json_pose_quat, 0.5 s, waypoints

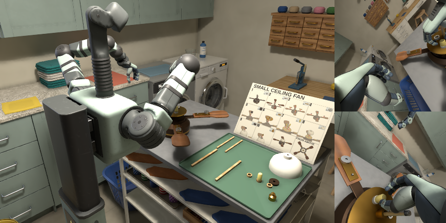R 508 136 180, -1 -1 -100, 43 90 -1, 22, tips 13 22 105, 20 56 105, 5 56 105, -8 35 53. L 426 331 282, 0 0 -100, -99 -17 0, 48, tips 13 -9 104, 17 -70 106, 4 -70 105, -10 -71 103. Base. Camera -389 -785 712, 63 65 -42, 71 -70 -1
{"right": {"position": [0.508, 0.136, 0.180], "rotation": [0.005, -0.222, -0.975, 0.005], "gripper": 0.022, "thumb": [0.013, 0.022, 0.105], "index": [0.020, 0.056, 0.105], "middle": [0.005, 0.056, 0.105], "ring": [-0.008, 0.035, 0.053]}, "left": {"position": [0.426, 0.331, 0.282], "rotation": [0.001, -0.764, 0.645, -0.002], "gripper": 0.048, "thumb": [0.013, -0.009, 0.104], "index": [0.017, -0.070, 0.106], "middle": [0.004, -0.070, 0.105], "ring": [-0.010, -0.071, 0.103]}, "base": [0.000, 0.000, 0.000]}

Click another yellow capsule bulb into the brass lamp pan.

{"right": {"position": [0.514, 0.149, 0.176], "rotation": [0.005, -0.222, -0.975, 0.006], "thumb": [0.013, 0.021, 0.105], "middle": [0.005, 0.055, 0.105], "ring": [-0.008, 0.034, 0.055]}, "left": {"position": [0.426, 0.332, 0.282], "index": [0.018, -0.070, 0.105], "middle": [0.003, -0.070, 0.106]}}
